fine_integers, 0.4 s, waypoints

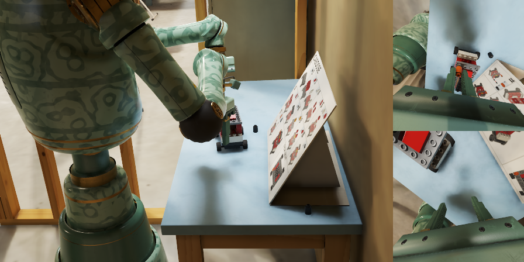R 334 -76 837, 0 0 -100, 52 -86 0, 60. L 437 113 873, -11 -30 -95, 94 -34 0, 15. Base. Camera -153 -1217 1440, 32 85 -42, 92 -39 -8
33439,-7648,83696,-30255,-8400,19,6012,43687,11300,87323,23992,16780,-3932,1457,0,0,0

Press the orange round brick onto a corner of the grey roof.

33437,-7644,83695,-30253,-8400,20,6012,43630,11309,86673,23993,16780,-3936,0,5,3,0
